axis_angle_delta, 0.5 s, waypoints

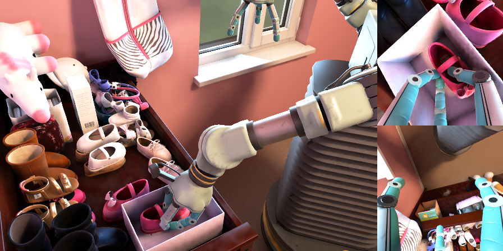R 451 40 261, 0 0 -100, 0 100 0, 142, tips 0 -82 147, 71 41 147, -71 41 147. L 538 649 38, 39 25 -89, 59 -81 3, 12, tips 0 25 145, 8 -4 147, -7 -4 147. Camera 391 1029 661, 21 -74 -64, -96 -28 1

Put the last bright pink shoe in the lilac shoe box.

right position: 0.0 0.0 0.0; rotation: 0.81 -0.59 0.02 0.1
left position: -0.4 -0.2 1.3; gripper: 1.2; thumb: 0.0 0.1 0.2; index: -0.1 0.0 0.0; middle: 0.1 0.0 0.0
